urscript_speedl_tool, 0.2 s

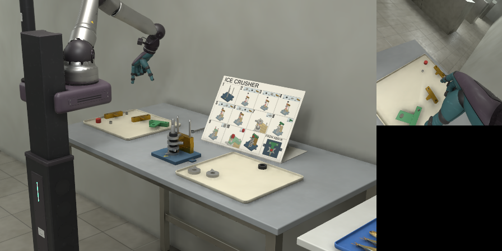R -217 598 2634, 14 97 -22, -83 23 50, 71, tips 15 -12 123, 16 103 124, 7 44 74, -10 41 66, -21 40 59. Base. Camera 813, 0 30 95, 100 0 0

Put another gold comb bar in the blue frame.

speedl(in_tool([-0.081, 0.085, 0.011, -0.18, -0.32, -1.07]), a=5)
rq_move(67)
set_thumb([0.000, 0.000, 0.000])
set_index([0.000, 0.000, 0.000])
set_middle([0.000, 0.000, 0.000])
set_ring([0.000, 0.000, 0.000])
set_little([0.000, 0.000, 0.000])
set_base([0.000, 0.000, 0.00])
